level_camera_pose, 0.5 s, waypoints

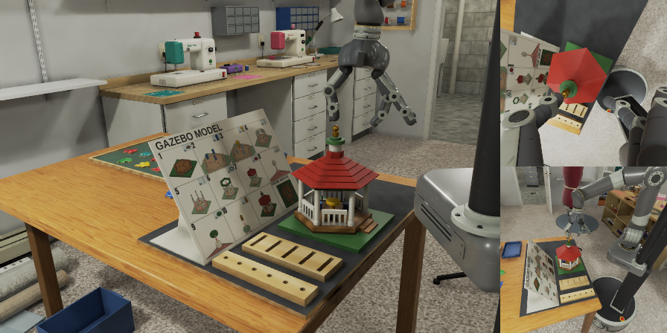R 243 227 1003, -9 100 3, 93 10 -34, 72, tips 0 -49 177, 30 123 159, 0 46 178, -30 124 157. Base. Camera 527, -1 33 94, 100 4 0
R561557501491600503593510466072t500500500i500500500m500500500r500500500 B500500500

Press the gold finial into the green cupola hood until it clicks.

R561556501491600503593509466072t500500498i500502498
